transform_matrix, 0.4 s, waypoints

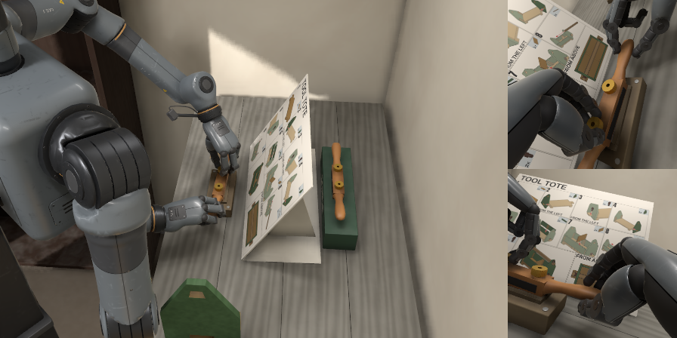R 388 -54 65, 69 -7 -72, 51 -66 55, 21, tips 17 28 124, 25 63 125, 6 66 125, -13 41 65. L 507 35 79, 0 1 -100, 9 100 1, 13, tips 16 -32 123, 25 -61 124, 6 -61 123, -14 -43 56. Base. Camera -188 -747 1063, 53 50 -69, 69 -72 0
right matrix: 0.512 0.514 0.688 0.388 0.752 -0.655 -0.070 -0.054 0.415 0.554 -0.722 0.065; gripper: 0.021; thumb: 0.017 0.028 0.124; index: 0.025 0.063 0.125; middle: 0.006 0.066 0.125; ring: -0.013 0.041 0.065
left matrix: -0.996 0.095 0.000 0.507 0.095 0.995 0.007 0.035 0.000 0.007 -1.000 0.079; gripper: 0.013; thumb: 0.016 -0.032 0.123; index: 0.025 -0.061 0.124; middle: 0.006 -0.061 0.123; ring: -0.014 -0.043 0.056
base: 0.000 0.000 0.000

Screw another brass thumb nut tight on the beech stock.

right matrix: 0.512 0.514 0.688 0.388 0.752 -0.656 -0.070 -0.055 0.415 0.553 -0.722 0.065; gripper: 0.019; thumb: 0.017 0.030 0.123; middle: 0.006 0.065 0.124; ring: -0.013 0.041 0.064
left matrix: -0.568 0.823 -0.010 0.507 0.823 0.568 0.011 0.035 0.015 -0.003 -1.000 0.078; gripper: 0.000; thumb: 0.018 -0.049 0.117; index: 0.024 -0.052 0.121; middle: 0.006 -0.054 0.121; ring: -0.013 -0.043 0.056
